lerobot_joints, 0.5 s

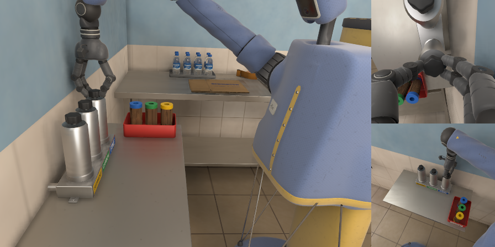R joints 130 28 -115 97 -82 33 170, 769 -152 232, 0 0 -100, 96 -29 1, 30, tips 0 -28 176, 15 25 177, -15 25 177. Torso joints 464. Base. Camera 583 807 511, -13 -91 -39, -99 12 5
{"j1.pos": 129.9, "j2.pos": 28.4, "j3.pos": -114.7, "j4.pos": 97.1, "j5.pos": -82.4, "j6.pos": 33.1, "j7.pos": 170.1, "grip.pos": 20, "thumb_x.pos": 0.0, "thumb_y.pos": -27.7, "thumb_z.pos": 175.8, "index_x.pos": 15.2, "index_y.pos": 24.9, "index_z.pos": 177.3, "middle_x.pos": -15.2, "middle_y.pos": 24.6, "middle_z.pos": 177.0, "t1.pos": 463.6, "forward.pos": 0.0, "left.pos": 0.0, "turn_left.pos": 0.0}

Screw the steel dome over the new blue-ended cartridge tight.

{"j1.pos": 132.7, "j2.pos": 28.3, "j3.pos": -118.0, "j4.pos": 99.4, "j5.pos": -77.8, "j6.pos": 32.4, "j7.pos": 136.7, "grip.pos": 29, "thumb_x.pos": 0.0, "thumb_y.pos": -35.0, "thumb_z.pos": 176.1, "index_x.pos": 15.2, "index_y.pos": 31.9, "index_z.pos": 177.5, "middle_x.pos": -15.2, "middle_y.pos": 32.3, "middle_z.pos": 177.1, "t1.pos": 463.7, "forward.pos": 0.1, "left.pos": 0.0, "turn_left.pos": 0.0}
